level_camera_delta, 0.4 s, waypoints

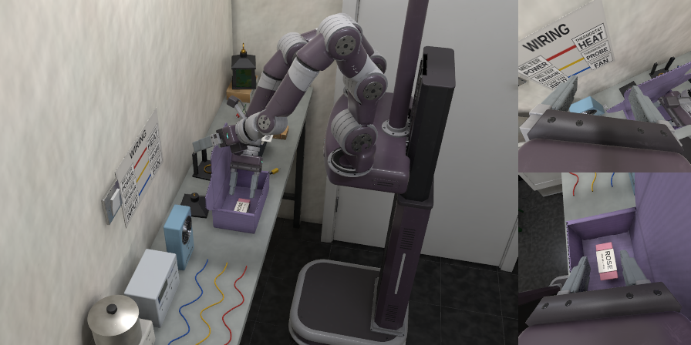R -56 1300 1457, -15 77 -62, -97 -1 23, 56. L -139 1033 1363, -77 56 32, 58 40 71, 94. Base. Camera 1382, 0 64 77, 100 0 0

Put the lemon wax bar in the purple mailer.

R520450550501515491500 L501500501500500500500 B501500499
